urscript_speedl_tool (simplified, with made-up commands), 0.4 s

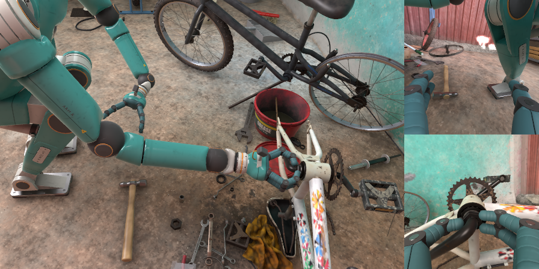R 311 663 535, 99 -1 -10, -10 12 -99, 23, tips 0 -20 129, 12 19 130, -12 19 131. L -247 809 848, -26 13 -96, -96 -13 24, 126, tips 0 75 145, 12 -74 147, -12 -74 147. Camera 1002, 4 71 70, 100 -6 0

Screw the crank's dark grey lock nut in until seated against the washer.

right: speedl(in_tool([0.001, 0.000, 0.001, 0.01, 0.01, 0.21]), a=5)
right: rq_move(191)
right: set_thumb([0.000, -0.019, 0.004])
right: set_index([0.000, 0.018, 0.003])
right: set_middle([0.000, 0.019, 0.003])
left: speedl(in_tool([0.000, 0.000, 0.000, 0.00, 0.00, 0.00]), a=5)
left: rq_move(0)
left: set_thumb([0.000, 0.000, 0.000])
left: set_index([0.000, 0.000, 0.000])
left: set_middle([0.000, 0.000, 0.000])
